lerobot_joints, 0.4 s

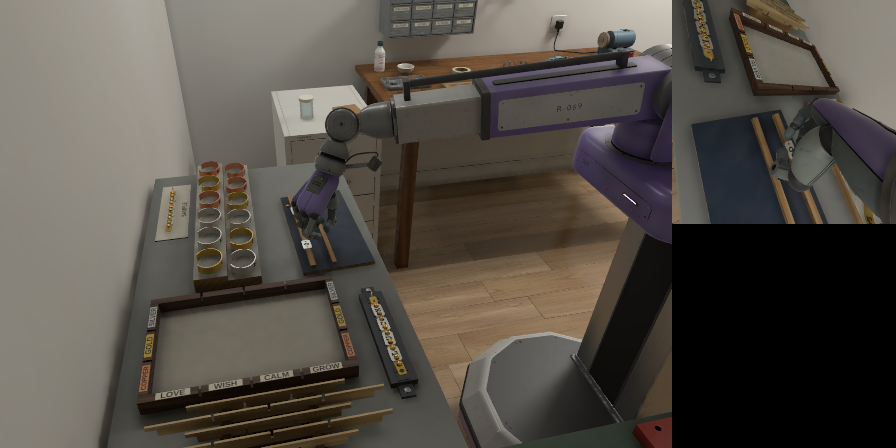R joints 10 82 142 29 -65 -62, 715 -29 41, -6 -5 -100, 72 69 -8, 2, tips 17 33 104, 18 64 105, 6 36 87, -9 32 78, -18 32 70. Torso joints 683. Base. Camera 808 822 652, -12 -82 -56, -99 15 -1
{"j1.pos": 10.0, "j2.pos": 82.3, "j3.pos": 141.7, "j4.pos": 28.9, "j5.pos": -64.8, "j6.pos": -62.2, "grip.pos": 2, "thumb_x.pos": 17.0, "thumb_y.pos": 32.5, "thumb_z.pos": 104.4, "index_x.pos": 18.0, "index_y.pos": 63.6, "index_z.pos": 105.2, "middle_x.pos": 6.2, "middle_y.pos": 35.8, "middle_z.pos": 86.6, "ring_x.pos": -8.6, "ring_y.pos": 31.7, "ring_z.pos": 78.4, "little_x.pos": -18.2, "little_y.pos": 32.4, "little_z.pos": 70.2, "t1.pos": 683.5, "forward.pos": 0.0, "left.pos": 0.0, "turn_left.pos": 0.0}

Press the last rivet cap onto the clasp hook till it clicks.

{"j1.pos": 17.4, "j2.pos": 83.5, "j3.pos": 231.3, "j4.pos": 29.9, "j5.pos": -79.2, "j6.pos": -84.5, "grip.pos": 2, "thumb_x.pos": 17.1, "thumb_y.pos": 32.6, "thumb_z.pos": 104.4, "index_x.pos": 17.9, "index_y.pos": 63.3, "index_z.pos": 105.1, "middle_x.pos": 6.2, "middle_y.pos": 36.1, "middle_z.pos": 86.2, "ring_x.pos": -8.6, "ring_y.pos": 31.6, "ring_z.pos": 78.0, "little_x.pos": -18.0, "little_y.pos": 32.6, "little_z.pos": 70.8, "t1.pos": 683.5, "forward.pos": 0.1, "left.pos": 0.1, "turn_left.pos": 0.0}
